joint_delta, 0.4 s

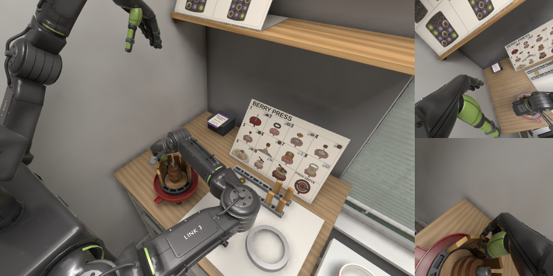R joints 85 24 -88 98 95 -51 -17, 433 63 1001, 2 6 -100, 4 100 6, 1, tips 16 36 124, 16 59 125, 7 45 63, -10 43 56, -22 42 51. L joints 137 3 -86 29 96 -113 33, 499 93 1439, -22 -3 -97, -97 -9 23, 96, tips 15 12 123, 21 -106 124, 4 -106 125, -13 -107 122, -28 -104 102. Torso joints 458. Base. Camera 107 -417 1651, 58 43 -69, 58 -81 -2

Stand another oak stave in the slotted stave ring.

R500500500500500500500509t500493500i500505500m500499506r500498505l501497504 B500500500
